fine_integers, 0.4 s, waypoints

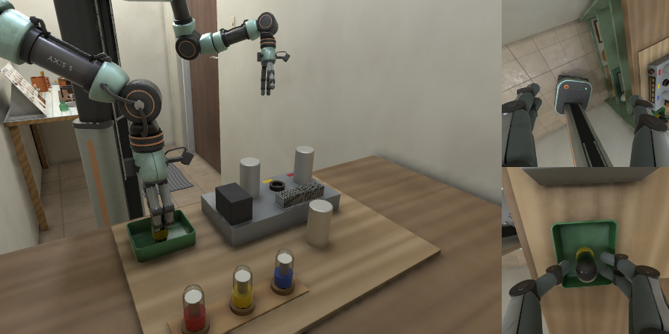R 204 -434 72, 3 -4 -100, 56 -83 5, 43, tips 0 -30 145, 12 30 146, -12 29 146. L 416 238 214, 6 -33 -94, 17 -93 34, 126, tips 0 75 145, 12 -74 147, -12 -74 147. Base. Camera 421 -950 427, -5 91 -41, 100 6 2
20419,-43417,7213,29567,9095,201,4289,0,-3036,14492,1152,2995,14639,-1151,2930,14611,41604,23786,21395,27887,2473,408,12610,0,7514,14544,1152,-7408,14654,-1152,-7407,14654,0,0,0

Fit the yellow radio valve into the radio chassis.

20820,-43820,12055,29562,9097,202,4643,0,-3289,14492,1152,3196,14639,-1151,3232,14610,41630,23762,21390,27970,2426,351,12610,0,7516,14544,1151,-7410,14652,-1151,-7410,14652,37,8,10
